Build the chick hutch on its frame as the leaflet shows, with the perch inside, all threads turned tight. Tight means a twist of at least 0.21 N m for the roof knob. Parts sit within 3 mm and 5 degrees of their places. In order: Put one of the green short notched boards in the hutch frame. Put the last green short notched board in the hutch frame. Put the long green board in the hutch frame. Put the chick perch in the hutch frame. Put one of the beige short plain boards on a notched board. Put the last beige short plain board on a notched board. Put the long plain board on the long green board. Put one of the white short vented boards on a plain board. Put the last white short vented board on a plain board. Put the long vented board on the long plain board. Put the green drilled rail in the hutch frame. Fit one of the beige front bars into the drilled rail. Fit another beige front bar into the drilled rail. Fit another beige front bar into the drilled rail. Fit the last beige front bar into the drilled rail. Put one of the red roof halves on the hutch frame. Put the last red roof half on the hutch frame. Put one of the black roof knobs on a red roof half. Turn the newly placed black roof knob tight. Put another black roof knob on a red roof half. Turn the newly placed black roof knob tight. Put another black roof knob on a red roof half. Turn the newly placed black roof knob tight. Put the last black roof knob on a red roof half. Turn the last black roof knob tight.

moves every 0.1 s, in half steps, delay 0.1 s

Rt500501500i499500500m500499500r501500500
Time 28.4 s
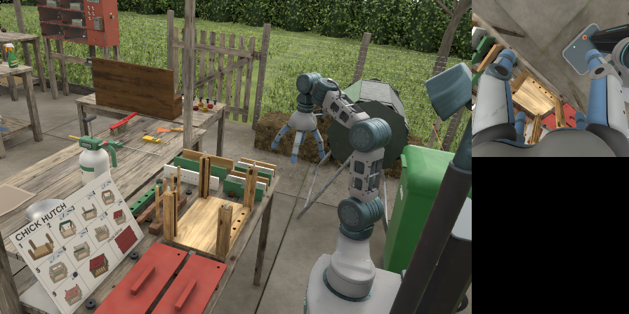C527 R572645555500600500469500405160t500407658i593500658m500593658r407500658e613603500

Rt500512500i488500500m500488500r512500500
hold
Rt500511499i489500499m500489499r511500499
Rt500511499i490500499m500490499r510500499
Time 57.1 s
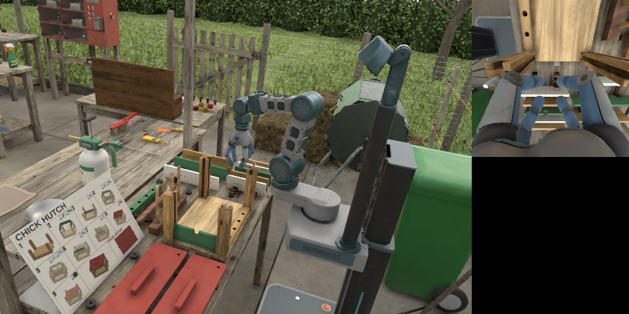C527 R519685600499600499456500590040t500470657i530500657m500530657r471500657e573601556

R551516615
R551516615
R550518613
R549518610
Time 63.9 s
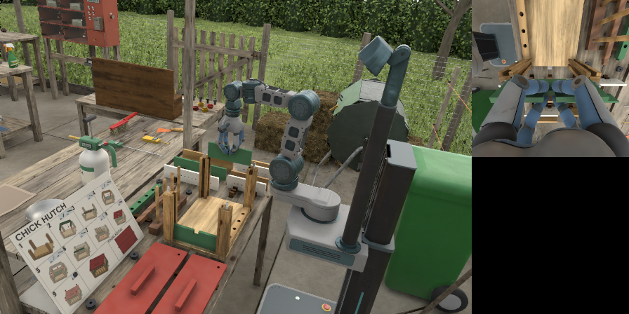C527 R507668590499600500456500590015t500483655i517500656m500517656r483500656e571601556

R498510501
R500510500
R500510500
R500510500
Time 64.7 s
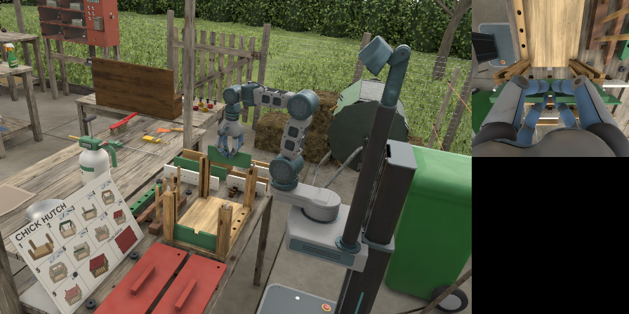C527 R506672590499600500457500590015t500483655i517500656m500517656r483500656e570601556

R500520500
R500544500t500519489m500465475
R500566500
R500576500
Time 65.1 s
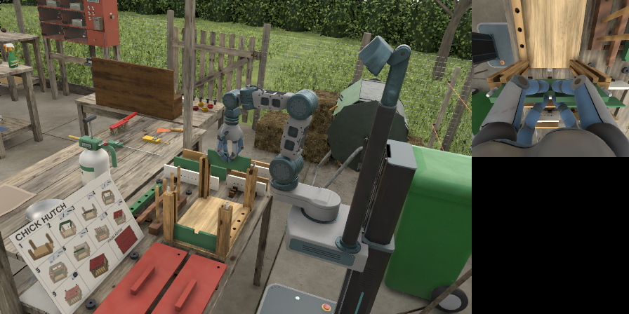C527 R506678591499600500457500590015t500483655i517500656m500517656r483500656e569601557

R500580500
R501582502
R503582501
R502582499
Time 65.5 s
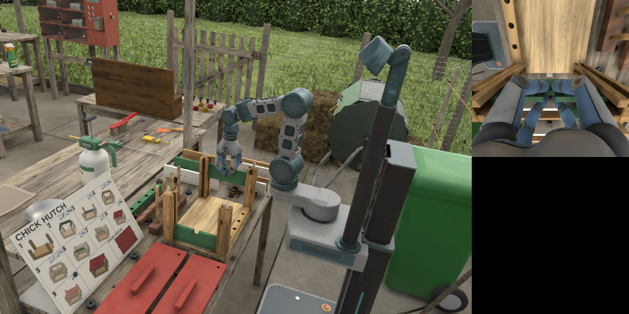C527 R506697590500600499457500590015t500483655i517500656m500517656r483500655e565600559

R500582500
R501580502
R501570502
R500558500
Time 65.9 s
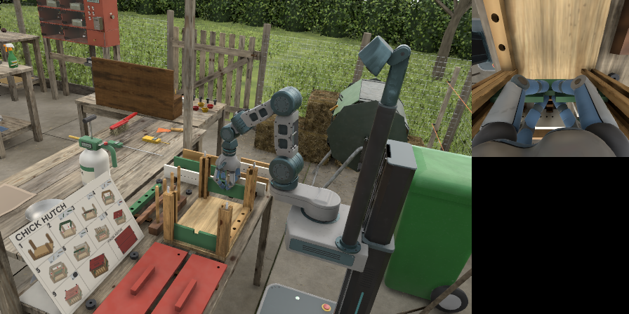C527 R506714590500600499457500590015t500483655i517500656m500517656r483500655e555601564

R500540500
R502526499
R502512499
hold
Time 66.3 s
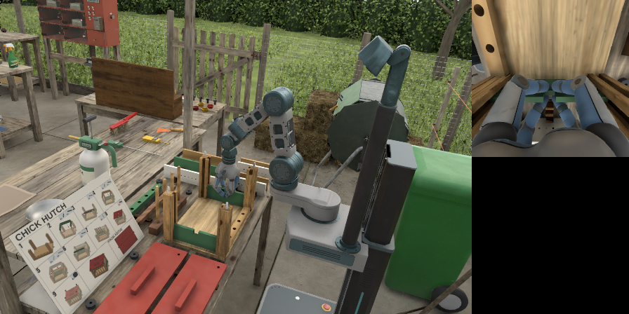C527 R507723590499600500457500590015t500483655i517500656m500517656r483500655e549603568

hold
Rt500510495i482500490m500481489r518500490
Rt500500501i501500500m500501500r500500501
Rt500498500i502500500m500502500r498500500
Rt500496500i504500500m500504500r496500500
R499502503t500492500i508500500m500508500r492500500
Rt500490501i510500501m500510501r490500501
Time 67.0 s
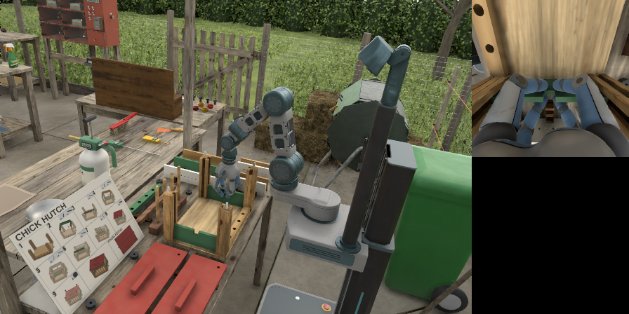C527 R507723590499600500457500590023t500479656i521500656m500521656r479500656e549603568

R500500500
R500496500t500497501i504500501m500504501r496500501
R500476500m500501500
R498450501
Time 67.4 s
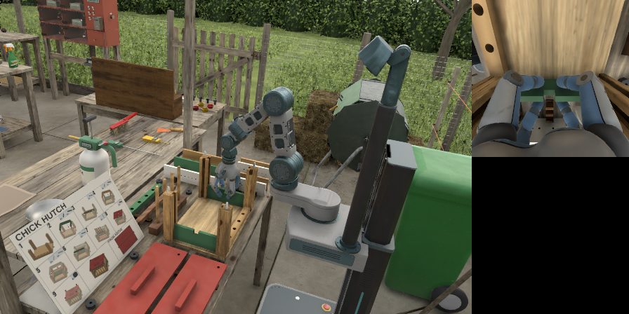C527 R506722591499600500457500590040t500471657i529500657m500530658r470500657e549603568

R496418506
R495396513
R494384520
R491382528
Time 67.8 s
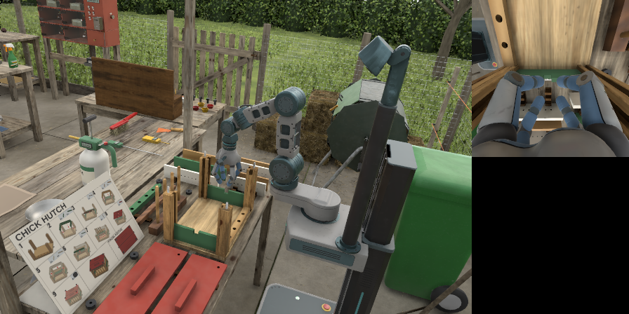C527 R506703593499600500457500590040t500471657i530500658m500529657r470500658e559601563

R483394549
R473416573
R466456596
R461494609
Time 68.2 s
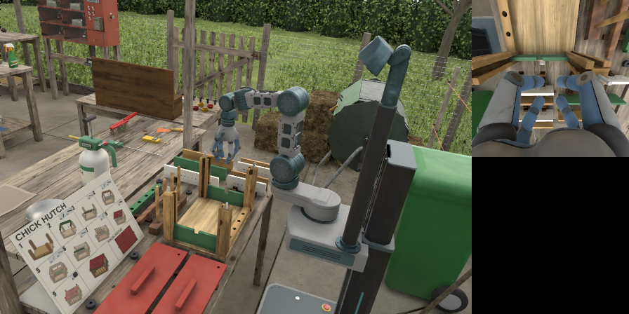C527 R501682605499600500457500590040t500471657i530500658m500529657r470500658e562601564

R458518617
R458528617
R460532616503500501500
R460532616
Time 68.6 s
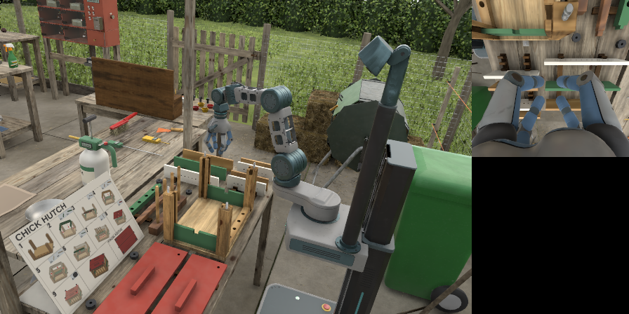C527 R493686629500600499457501590040t500471657i530500658m500529657r470500658e548605582

R460530612
R462528602
R471522577
R483514549
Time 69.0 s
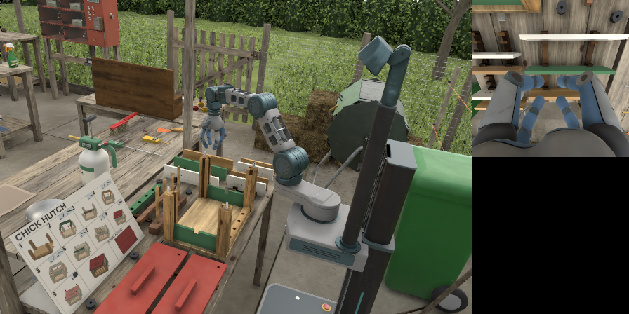C527 R485691652500600499457501590040t500471657i530500658m500530657r470500658e537618600

R492506526
hold
hold
hold
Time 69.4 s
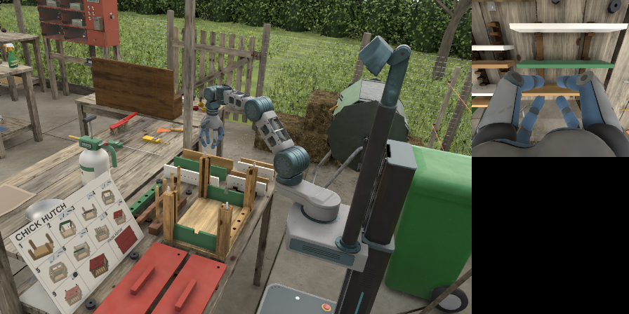C527 R483693657499600500457500590040t500471657i530500658m500529657r470500658e535625606

hold
B501500500
B509500500
B522500500
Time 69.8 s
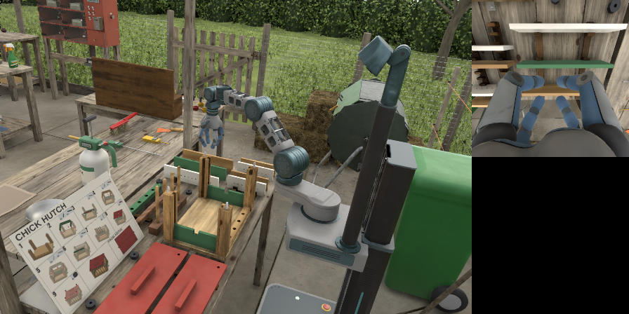C527 R483692657499600500457499590040t500471657i530500658m500529657r470500658e535624606

B530500500
B527500500
B514500500
hold
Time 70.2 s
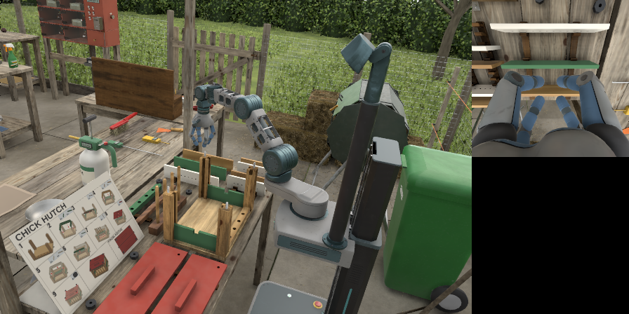C527 R471693661500600500457500590040t500471657i530500658m500530657r470500658e524624609

hold
hold
hold
hold
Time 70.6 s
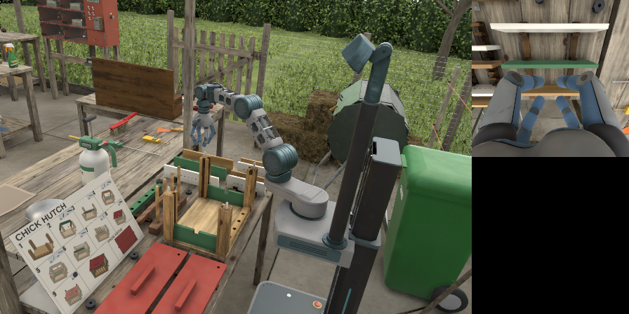C527 R472693661499600500457500590040t500471657i530500658m500529657r470500658e524624610

hold
hold
R498518496
R498538490
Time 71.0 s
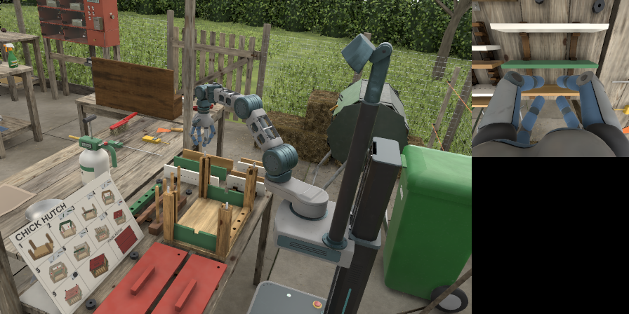C527 R472694660499600500457499590040t500471657i530500658m500530657r470500658e523624610

R495564483
R493580479
R495580483499500498500
R497570488
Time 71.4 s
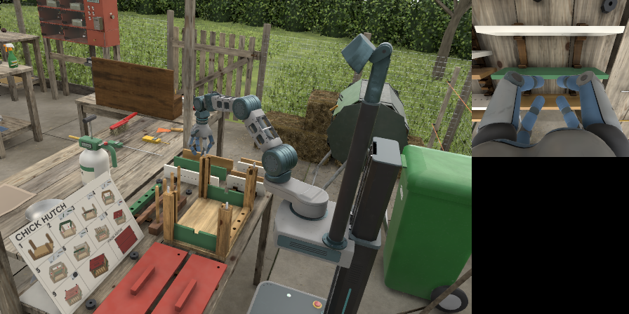C527 R471708657500600500457500590040t500471657i530500658m500530657r470500658e522625608

R499562494
R501556497
R500546500
R500534500
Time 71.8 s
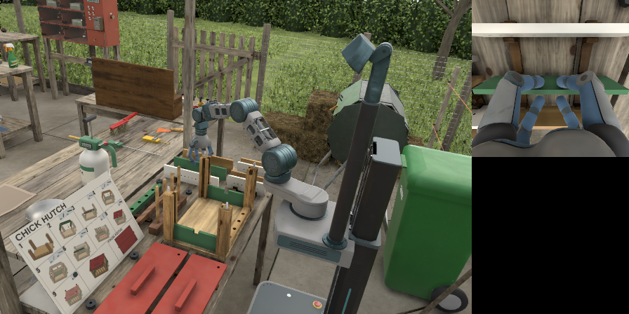C527 R470721656500600500457501590040t500471657i530500658m500530657r470500658e519629610

R500516500
R500504500
hold
hold
Rt500511500i488500500m500489500r512500500
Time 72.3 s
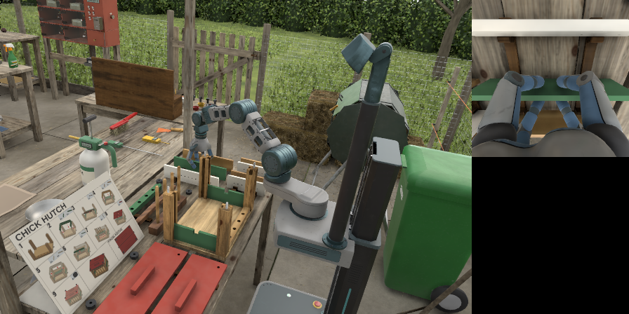C527 R470724656500600500457500590040t500471657i530500658m500530657r470500658e518630610

Rm500488500
Rt500512500i488500500m500488500r513500500
Rt500504499i494500498m500494498r506500498
Rt500511493i481500489m500482489r519500489
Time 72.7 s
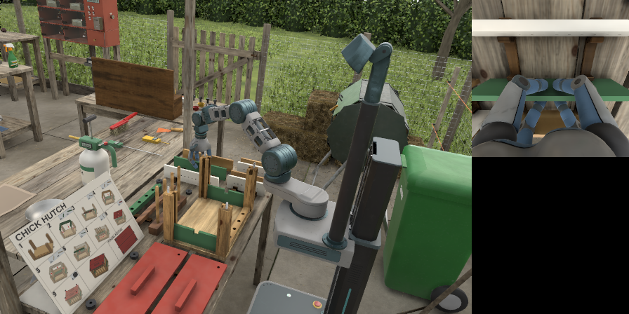C527 R470724656500600500457500590020t500481658i520500658m500520658r480500659e518630610

Rt500520487i469500479m500469479r531500478
R500486500t500523485i466500475m500466476r535500475
R501464497m500467476
R501438487500492500500i467500476
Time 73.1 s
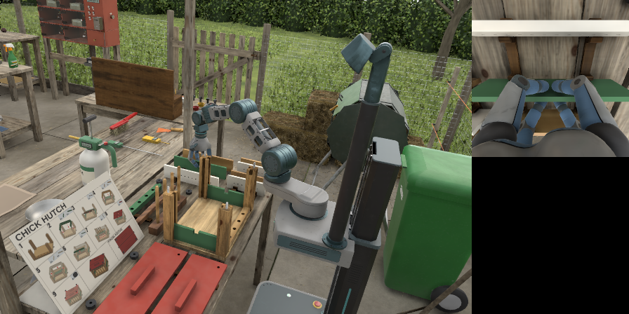C527 R470722656500600500457500590016t500483656i517500656m500517656r483500656e518630610

R498416466500478500500
R497402449500466500500
R499396439500462500500
R498396437500460500500
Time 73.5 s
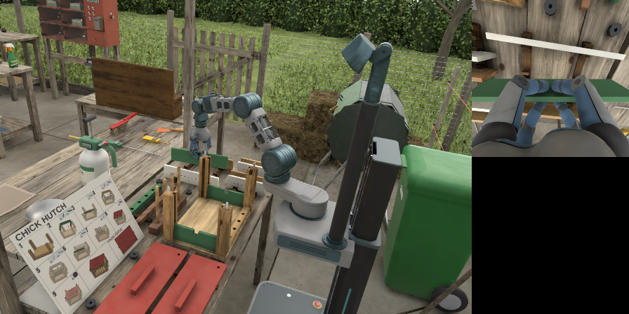C527 R470704648500600500441500581015t500483656i517500656m500517656r483500656e522621604

R498396437499458498500
R498398435500458500500
R498398435504460505500
R499398435508460508500
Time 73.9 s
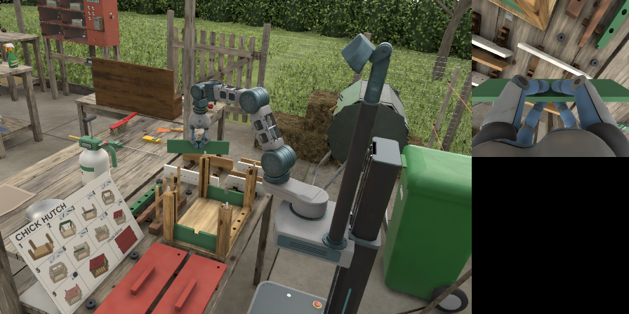C527 R470682634498600501420498559015t500483656i517500656m500517656r483500656e528611593

R500400432509458509500
R498412422508456508500
R499428409507456506500
R497448394505456502500
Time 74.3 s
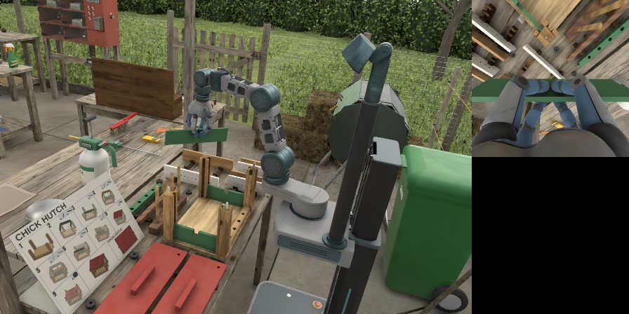C527 R469661618490599506405489531015t500483656i517500656m500517656r483500656e537604581

R497470385503456501500
R496486382502458499500
R496494383501460497500
R496500382500462496500
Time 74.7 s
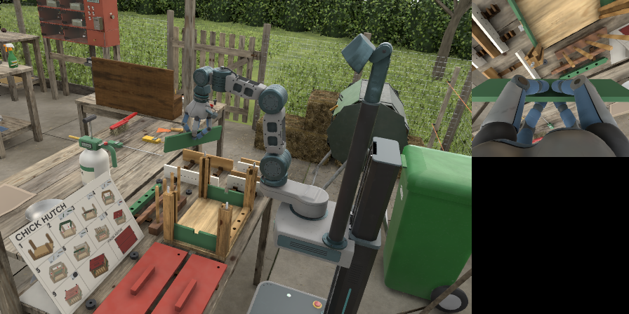C527 R469656594488599505401488498015t500483656i517500656m500517656r483500656e544601568

R496502382500464496500
R497506390499466494500
R496514403498464490500
R496524432498468486500
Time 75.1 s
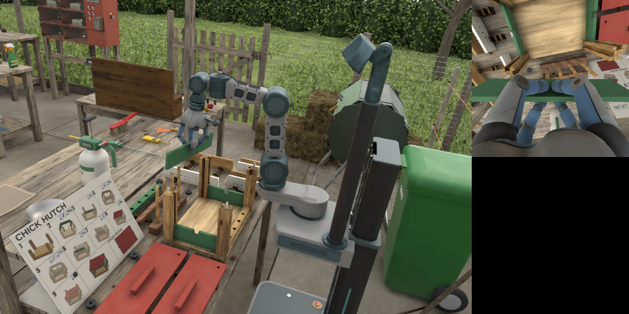C527 R468657568491600502405492471015t500483656i517500656m500517656r483500656e545601559

R498532466497474484500
R497538488496484486500
R500540500
R502532504499498498500
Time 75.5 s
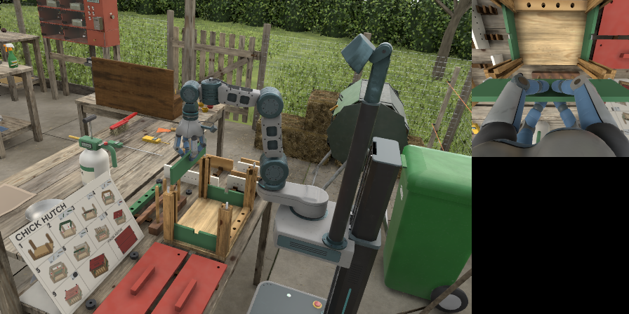C527 R467664561501600500410501456015t500483656i517500656m500517656r483500656e539601558

R500514500
hold
R501500502
hold
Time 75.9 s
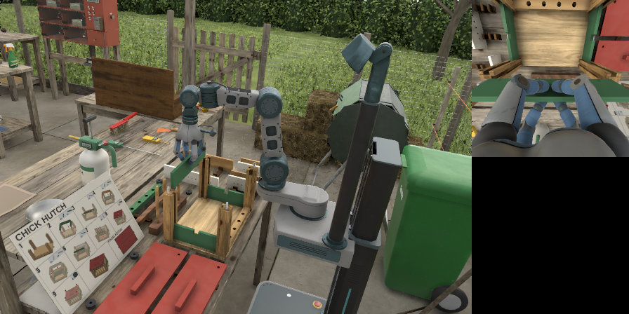C527 R467668561501600500411501455015t500483656i517500656m500517656r483500656e539602558

hold
R500498500
hold
hold
Ri467499476r534499475
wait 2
R498500501500502500500
R498504501
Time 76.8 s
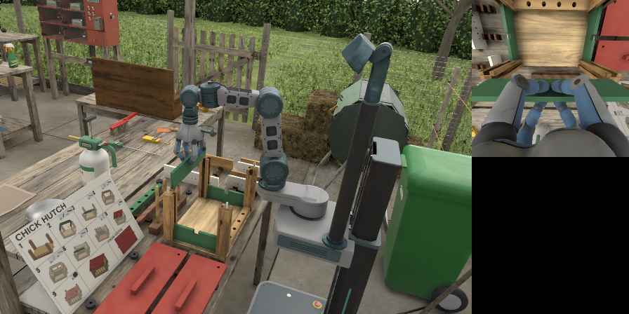C527 R467668562501600500410501456015t500483656i517500656m500517656r483500656e539602558

R500508500
R502510499
R500510500
R500510500
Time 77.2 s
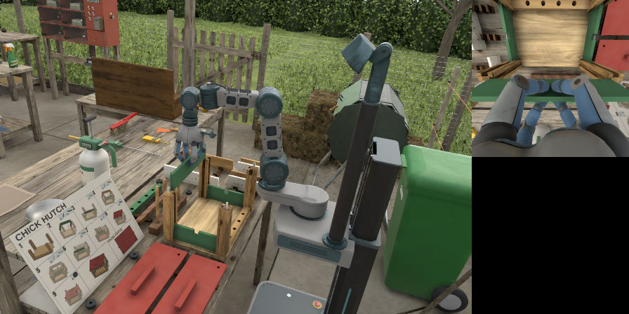C527 R467670561501600500410501456015t500483656i517500656m500517656r483500656e539602558

R500510500
R500508500
Rt500521488i467499476r534499475
hold
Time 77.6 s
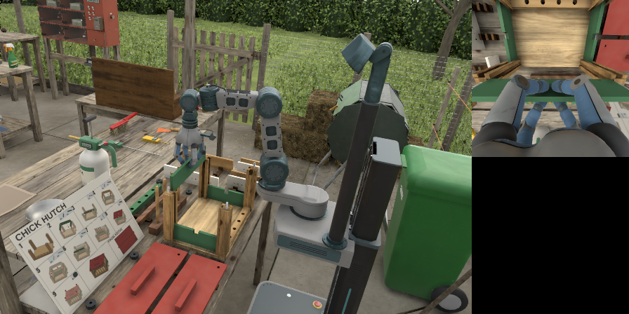C527 R467672561501600500410501456015t500483656i517500656m500517656r483500656e539602558

hold
R500520500
R500544500
R500564500
R500576500
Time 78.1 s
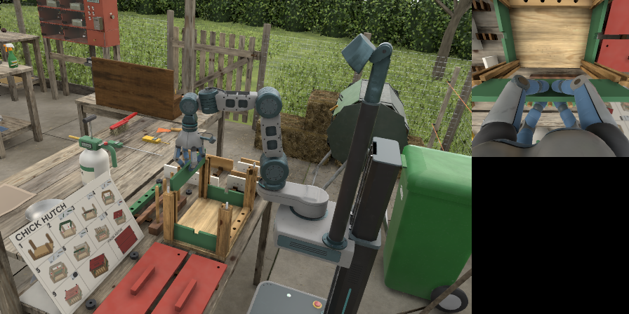C527 R467676561501600500410501456015t500483656i517500656m500517656r483500656e538602559

R501582502
R501582502
R500582500
R500582500
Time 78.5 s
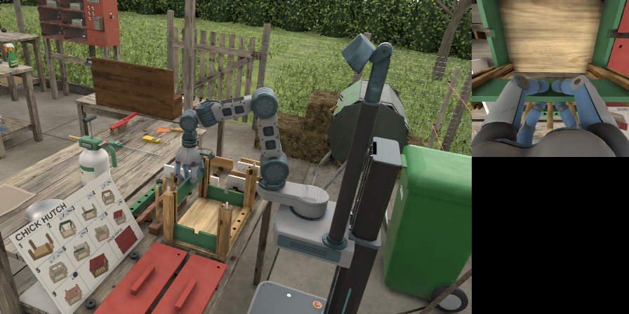C527 R467694562501600500410501456015t500483656i517500656m500517656r483500656e534603559

R500580500
R500578500
R500570500i467499475r534499475
R500558500i467499475r534499475
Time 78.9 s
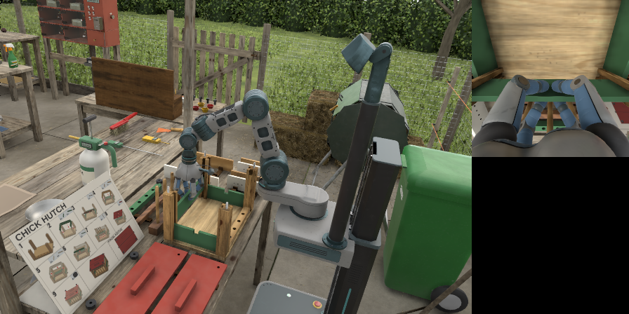C527 R467712562501600500410501456015t500483656i517500656m500517656r483500656e526606559

R500540500i467499475r534499475
R500524500i467499476r534499475
R500510500i467499476r534499475
Ri467499476r534499475
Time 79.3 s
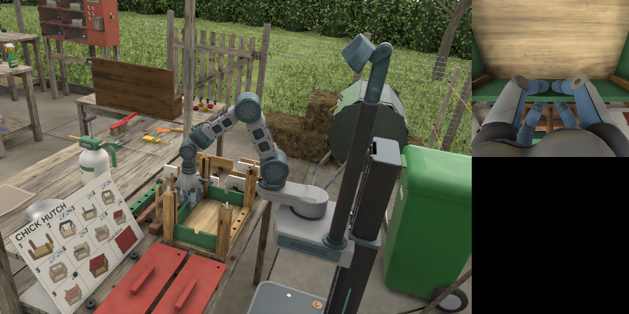C527 R467722561501600500410501456015t500483656i517500656m500517656r483500656e520608560

R500500500i467499476r534499475
Ri467499476r534499475
Rt500516491i474499483m500475484r526499483
Rt500506497i491500495m500491495r510500495
Rt500499500i501500500m500501500r499500500
Rt500497500i503500500m500503500r497500500
Rt500495500i504500500m500504500r495500500
Rt500490500i510500500m500510500r490500500
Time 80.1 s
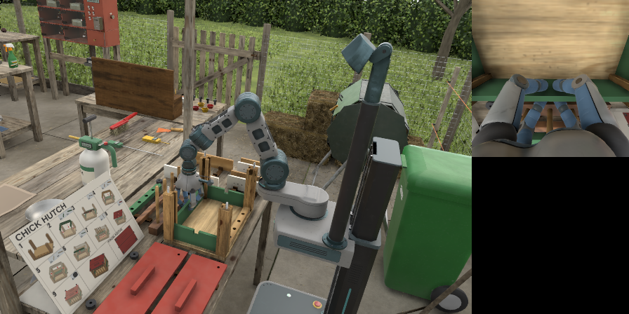C527 R467722561501600500410501456022t500480656i520500657m500520656r480500657e520608560

Rt500489501i511500500m500511501r489500500
Rt500494501i507500501m500507501r493500501
R500496500t500494501i508500501m500507501r493500501
R500476500r495500501
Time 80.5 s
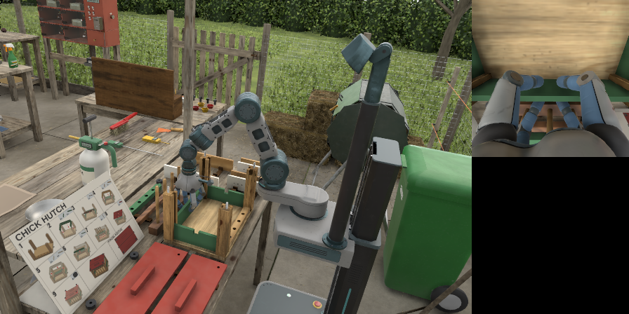C527 R467722561501600500410501456042t500469657i530500657m500530657r470500657e520608560

R500450500t500496500m500504500r496500500
R500418500m500502500
R501394502501500502500
R501380502
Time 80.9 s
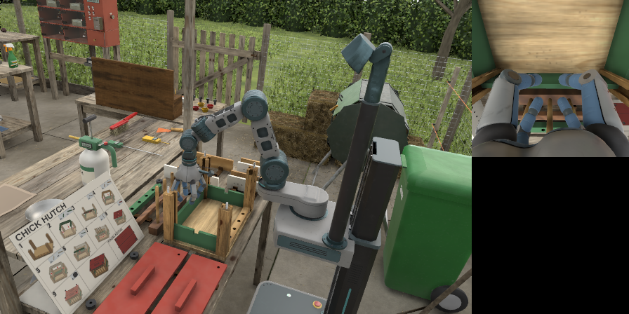C527 R467709562500600500410500456051t500465657i535500658m500534657r466500657e526605559

R498376501
R485384505
R474398510499504498500
R470430511499526498500
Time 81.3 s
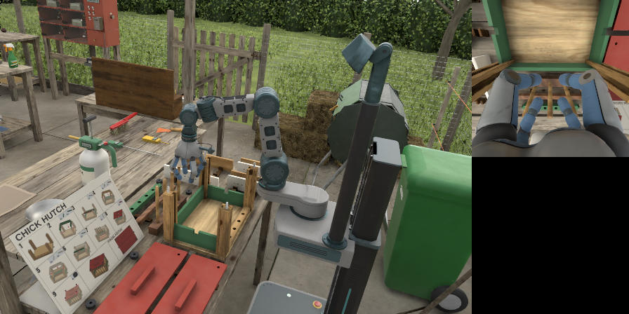C527 R465683562499600500410499457051t500465657i535500658m500535657r465500657e536602559

R472464510500550500500
R471482509500564500500
R471486509500566500500
R470490511500566500500
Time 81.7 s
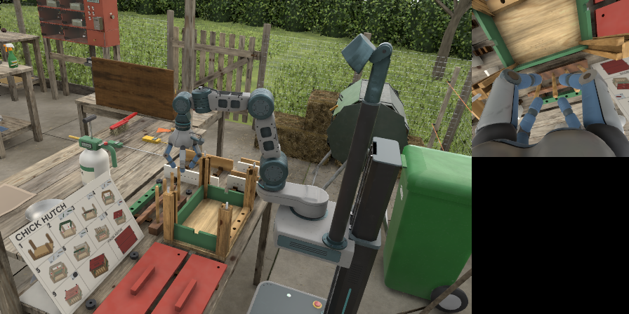C527 R459675564500600500400500493051t500465657i535500658m500535657r465500657e532603558

R466492513500566500500
R464496514500568500500
R462498513501568502500
R462502513501566502500
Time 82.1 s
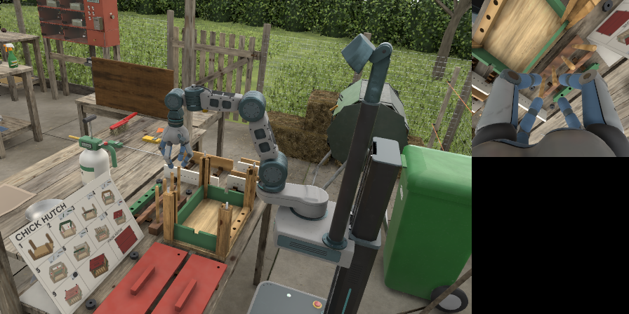C527 R452673567500600500409500542051t500465657i535500658m500535657r465500657e524606557

R464504514499566503500
R466508513499566503500
R468510512499566503500
R470512511501566502500
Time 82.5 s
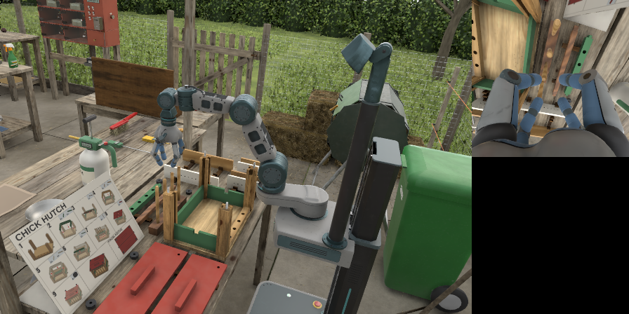C527 R444674570499600500441500581051t500465657i535500658m500535657r465500657e517610558

R474514510501566502500
R476518506498566501500
R479522507498568501500
R482526508500568500500
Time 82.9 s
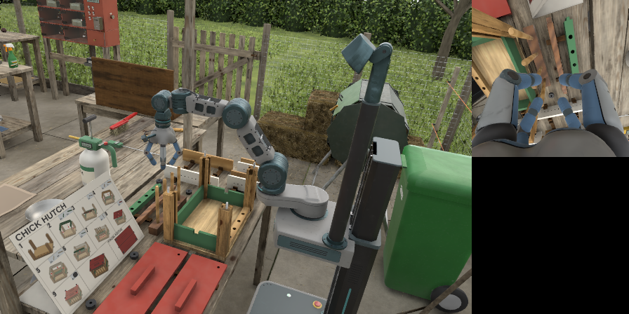C527 R438678572499600500488500599051t500465657i535500658m500535657r465500657e511614558

R485526505500566500500
R488528503500566500500
R492534506500566500500
R495536502500566500500
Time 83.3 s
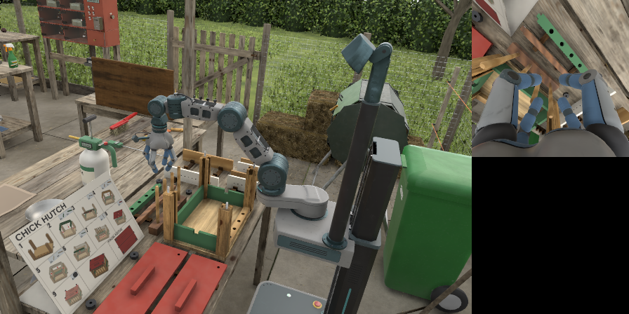C527 R435684573499600500537500593051t500465657i535500658m500535657r465500657e506618558

R496538502500568500500
R498540501500568500500
R500540500500564500500
R500534500500552500500
